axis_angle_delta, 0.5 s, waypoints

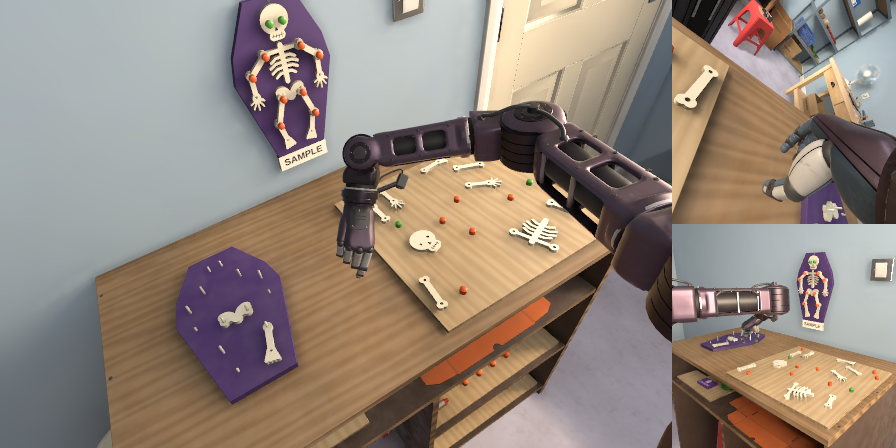R 443 -388 77, 22 2 -98, -9 100 0, 25, tips 12 13 105, 13 65 105, 6 37 62, -8 34 55, -18 33 50. Base. Camera 362 80 640, 17 -70 -69, -99 -10 -13

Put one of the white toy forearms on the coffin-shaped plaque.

position: 0.0 -0.1 0.0; rotation: 0.63 -0.77 -0.15 0.1; gripper: 2.5; thumb: 0.0 0.0 0.0; index: 0.0 0.0 0.0; middle: 0.0 0.0 0.0; ring: 0.0 0.0 0.0; little: 0.0 0.0 0.0
base: -10.4 -11.3 0.0
